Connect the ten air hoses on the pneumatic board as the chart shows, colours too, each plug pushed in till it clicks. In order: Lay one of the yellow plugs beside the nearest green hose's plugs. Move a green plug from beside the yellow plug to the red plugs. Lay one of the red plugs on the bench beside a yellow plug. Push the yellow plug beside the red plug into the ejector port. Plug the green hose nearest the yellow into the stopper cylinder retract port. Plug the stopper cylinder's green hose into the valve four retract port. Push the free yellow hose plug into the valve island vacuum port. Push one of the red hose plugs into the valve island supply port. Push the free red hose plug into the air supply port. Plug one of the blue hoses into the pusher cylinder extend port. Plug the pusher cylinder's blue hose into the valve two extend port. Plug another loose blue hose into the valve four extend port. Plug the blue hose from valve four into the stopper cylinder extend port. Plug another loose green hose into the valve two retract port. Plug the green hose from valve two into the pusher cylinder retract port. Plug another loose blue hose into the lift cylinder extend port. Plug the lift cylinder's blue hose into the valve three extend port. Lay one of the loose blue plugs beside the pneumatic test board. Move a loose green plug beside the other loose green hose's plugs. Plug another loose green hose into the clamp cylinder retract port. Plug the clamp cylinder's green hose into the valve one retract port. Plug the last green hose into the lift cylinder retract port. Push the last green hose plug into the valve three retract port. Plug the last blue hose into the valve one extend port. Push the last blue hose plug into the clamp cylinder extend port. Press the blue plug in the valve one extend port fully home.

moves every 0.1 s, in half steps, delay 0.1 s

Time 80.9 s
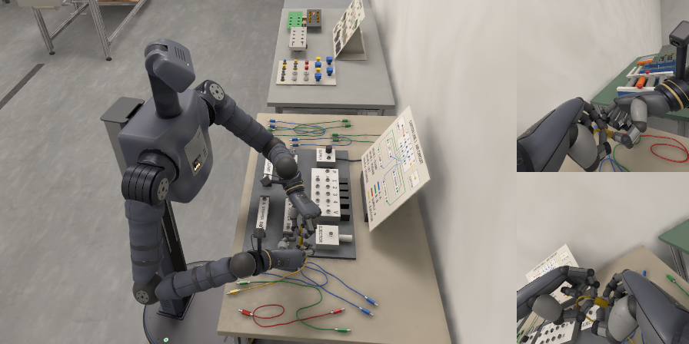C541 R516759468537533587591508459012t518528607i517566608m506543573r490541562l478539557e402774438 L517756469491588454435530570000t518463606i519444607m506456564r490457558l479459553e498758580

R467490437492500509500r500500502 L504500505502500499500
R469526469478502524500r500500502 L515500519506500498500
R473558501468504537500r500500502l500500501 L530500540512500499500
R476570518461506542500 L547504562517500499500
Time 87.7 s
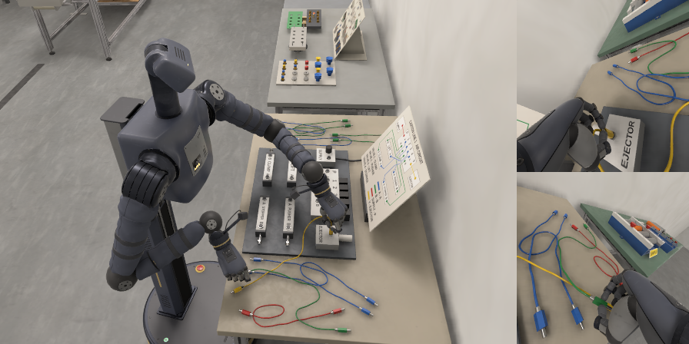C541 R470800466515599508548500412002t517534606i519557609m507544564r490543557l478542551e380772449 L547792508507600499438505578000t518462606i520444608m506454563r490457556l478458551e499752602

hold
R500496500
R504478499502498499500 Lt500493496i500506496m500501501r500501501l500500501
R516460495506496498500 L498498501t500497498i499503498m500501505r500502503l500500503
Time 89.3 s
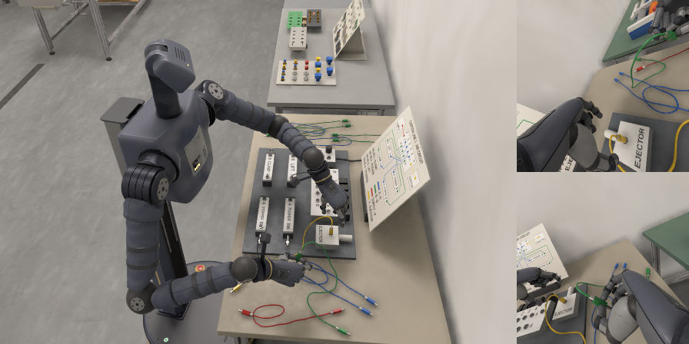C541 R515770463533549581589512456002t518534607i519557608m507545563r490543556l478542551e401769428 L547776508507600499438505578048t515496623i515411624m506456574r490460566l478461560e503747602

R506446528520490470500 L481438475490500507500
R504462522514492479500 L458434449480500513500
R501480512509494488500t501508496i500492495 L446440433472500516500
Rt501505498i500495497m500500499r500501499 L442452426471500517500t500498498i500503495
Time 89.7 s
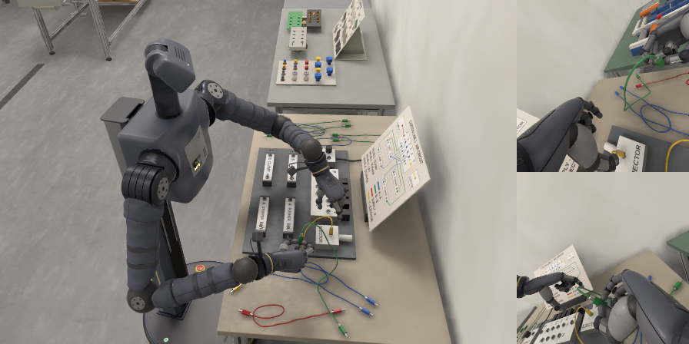C541 R517760468534532588593500464002t518534607i519557609m507545563r490543556l478542551e401769429 L542764502502600491437509577048t515496623i515411624m506456574r490460566l478461560e505745598

R500500500t501504498m500499500 L437458424469500519500t501492492i501512483
Rm500500501r500500501 L439460426469502519500t501488484i501511485e491520459
R500500500 L446464433471502517500t501489486i502510490
Rm500500501 L454470442475502514500t500491492i501510498
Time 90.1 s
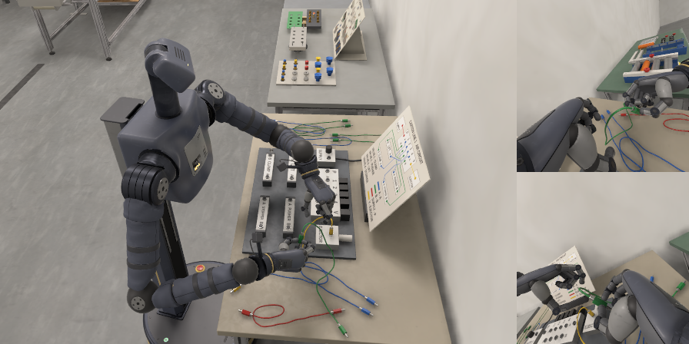C541 R517759468534530589594499465002t518534607i519557608m507545563r490543557l478542551e401769429 L527753483487593466436518575031t516485611i516423609m506456574r490460566l478461560e504750589

L465478457480502510500t500491498i501510500
L475484471486502505500t501490499i501505500
L486492485492502503500t500499499i500501499
Lt500501499i500503499m500500498r500500499l500500499
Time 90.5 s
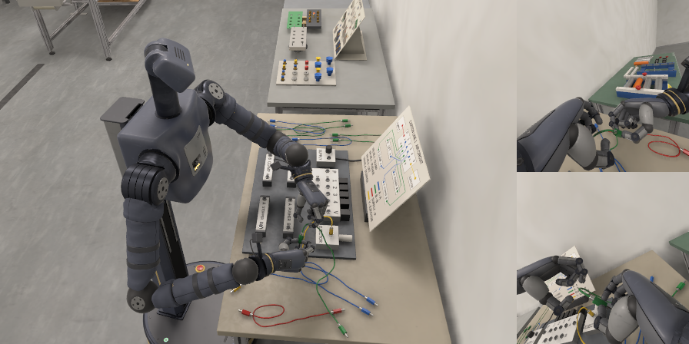C541 R517759468534530589594499465002t518534607i519557608m507545564r490543557l478542551e401769429 L520749474481588455436523573016t516475607i517433608m506456574r490460566l478461560e502753583

Lt501500500i500502500m500501500r499500500l501500500
Lt501497500r499500500
Lm500500501r500500501
Lt500497499i501504499m500500499r501500499l500500499
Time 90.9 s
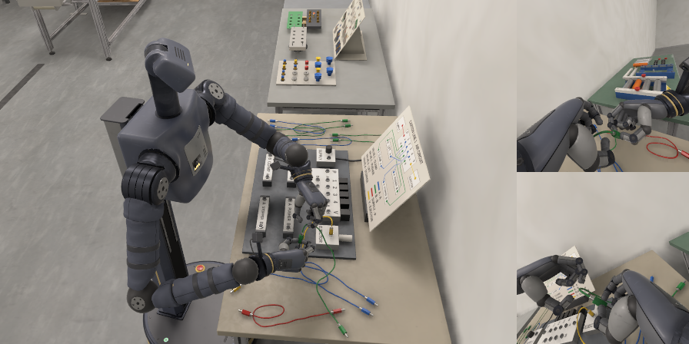C541 R517759468534530589594499465002t518534607i519557608m507545564r490543557l478542551e401769429 L520748474480587454436524573013t517474606i517434608m506457574r489460566l479461559e502753582

Lt500498500i500501500m500499500r501500500l500500501
Lt500498499i500502499r500500499l500500499
Lt500500501i500498501m500500501r500500501l500500501
hold
L499500498
L498506494498500504500
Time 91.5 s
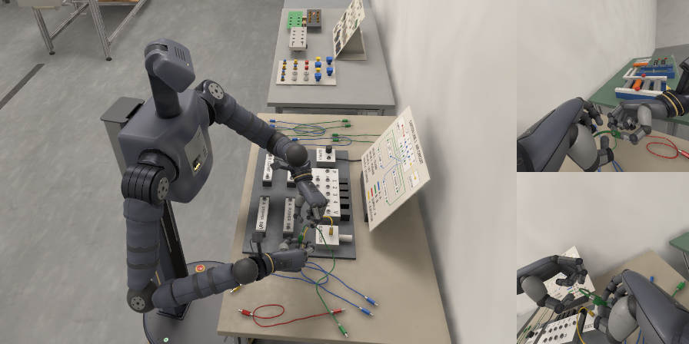C541 R517759468534530589594499465002t518534607i519557608m507545564r490543557l478542551e401769429 L520748474480587454436524573011t517471606i518435608m506457574r490460566l479461560e502753582

L497514490493502508500
L493524485492502509500
L491528484493502508500t500496500i500504500
L492522486496502505500t500497499i500503499m500500499r500500499l500500499
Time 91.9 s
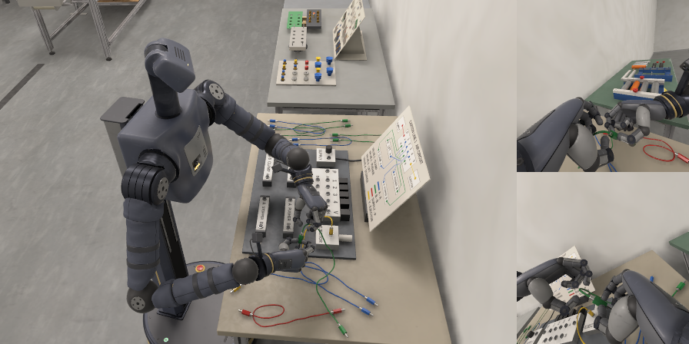C541 R517759468534530589594499465002t518534607i519557608m507545564r490543557l478542551e401769429 L519751471476584451435524573011t517472607i518435608m506457574r490460567l479461560e500756582

L493516490t500497500i500503500m500499500
Rt501505498l501499501 L495510494498500501500t500499499i500502499
Rt501506498i501494497 Lt500497498i500504498m500500499r500500498l501500498
Rt501507497i501493496m500500499r500500499l500500499 L500500500t500501500i500501500m500500501r499500500l501500500
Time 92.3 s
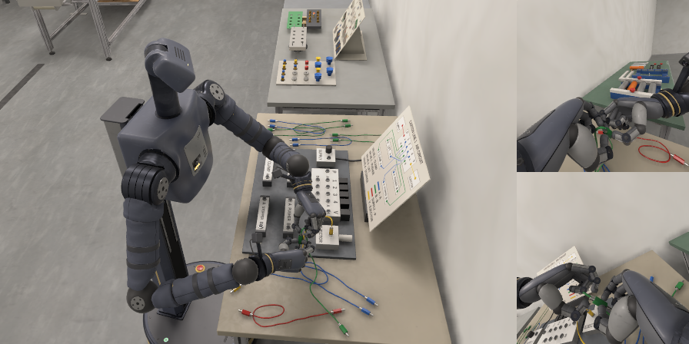C541 R517759468534530589594499465002t517534607i519557608m507545564r490543557l478542552e401769429 L517755469474582450435523573006t517468606i518438608m506456573r490460566l478461559e498758581

Rt501508496 Lt500499499i500503499m499500500r500500499l500500499
Rt502509496i502492496 Lt500501501i500499501m500500502r500500501l500500501
Ri502492495 Lt500498500i500502500m500500501
Rt501507497i501493496 Lt500498501i500501501m500500502
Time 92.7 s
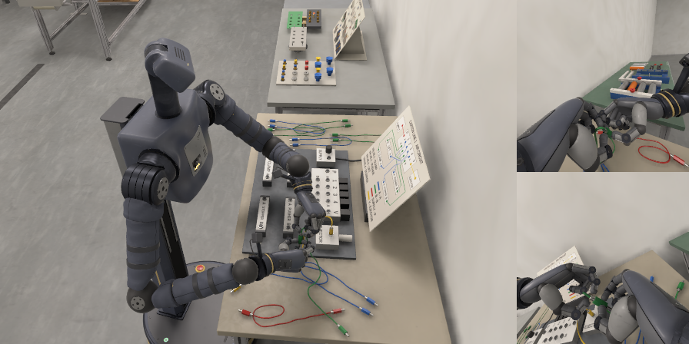C541 R517759468534530589594499465002t517534607i519557608m507545563r490543556l478542551e401769429 L517755469473582450435523573004t517467605i518440607m506457572r490460565l479461558e498758581

Rt500506497i500494496 Lt500498500i500502500m500500501
Rt501506497i501494497 Li500500501
Rt501505498i501496498 Lt500499499i500502499
Rl500500501 L498504497t500500501i500499500m500500501
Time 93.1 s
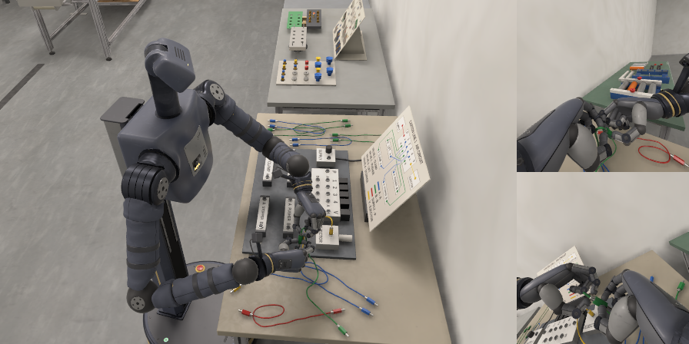C541 R517759468534530589594499465002t517534607i518557608m507545563r490543556l478542551e401769429 L517755469474582450435523573001t518465606i518441608m506457573r490460566l479461559e498758581

Rm500500501 L496506495t500498501i501504500
Rr500500501l501500501 L498506497t500496501i501505501
Ri501494497 Li500505500
Rt502506497m500500499r499500500 Lt500500499i500502499
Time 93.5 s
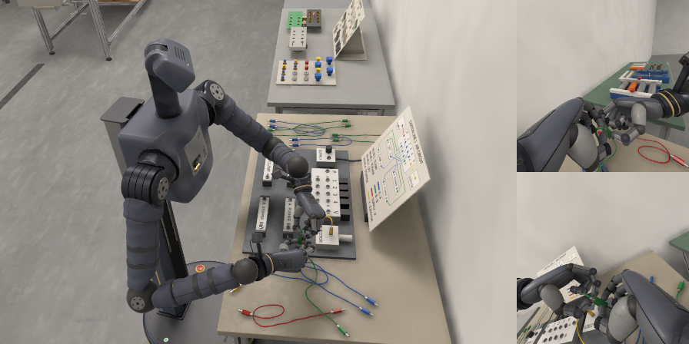C541 R517759468534530589594499465002t517534606i519557609m507545564r490543557l478542551e401769429 L517755469474582450435524573000t517464606i519443609m506457573r490460566l479461559e497758581

Rt502507497i501493496l500500499 Lt501498498i501505496m500500499r500500499l500500499
Rt502508496i501492495r500500499 Lt501495497i501508495m500500497r500500497l500500497
Rt502509496i501491495 Lt501493497i501508495m500500497l501500497
Lm500500497r500500497
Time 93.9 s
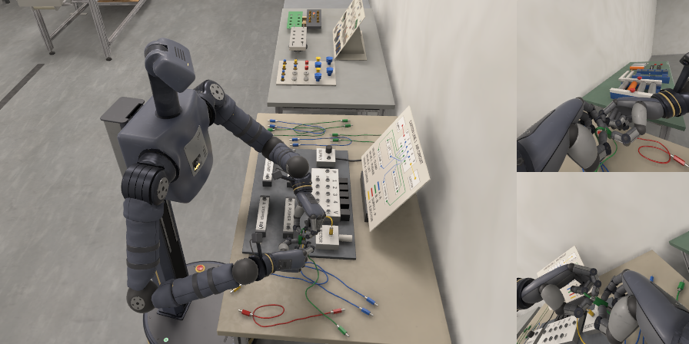C541 R517759468534530589594499465002t517534606i518557609m507545563r490543557l478542551e401769429 L517756469474582450435524572000t517463606i518444609m506457572r490460564l479461558e497758581

Lm500500497r500500497l501499498
Lm500500497l501499498
Lm500500497r500500497l500500498
Lm500500497l500500498
